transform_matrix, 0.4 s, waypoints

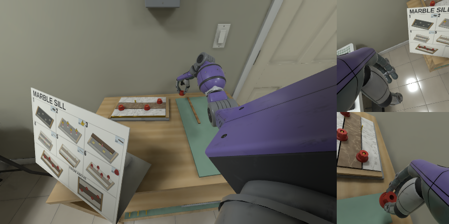R 506 -592 78, -1 0 -100, 99 15 0, 15, tips 15 29 124, 24 61 125, 7 59 124, -10 43 56. L 557 291 435, -37 21 -91, -79 44 42, 30, tips 15 -24 125, 23 -69 125, 6 -69 125, -10 -40 66. Base. Head -49 41. Camera 154 -64 459, 50 -56 -66, -75 -66 0
right matrix: -0.145 0.989 -0.005 0.506 0.989 0.145 0.001 -0.592 0.002 -0.005 -1.000 0.078; gripper: 0.015; thumb: 0.015 0.029 0.124; index: 0.024 0.061 0.125; middle: 0.007 0.059 0.124; ring: -0.010 0.043 0.056
left matrix: -0.486 -0.793 -0.367 0.557 -0.874 0.441 0.206 0.291 -0.002 0.420 -0.907 0.435; gripper: 0.030; thumb: 0.015 -0.024 0.125; index: 0.023 -0.069 0.125; middle: 0.006 -0.069 0.125; ring: -0.010 -0.040 0.066
base: 0.000 0.000 0.000
head: -0.848 0.721

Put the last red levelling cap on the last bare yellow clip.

right matrix: -0.143 0.990 0.005 0.506 0.990 0.143 0.006 -0.591 0.005 0.006 -1.000 0.078; gripper: 0.000; thumb: 0.017 0.049 0.117; index: 0.021 0.048 0.121; middle: 0.006 0.051 0.120; ring: -0.010 0.042 0.057
left matrix: -0.488 -0.790 -0.370 0.558 -0.873 0.442 0.206 0.292 0.001 0.424 -0.906 0.434; middle: 0.006 -0.069 0.126
base: 0.009 0.015 0.156
head: -0.845 0.721
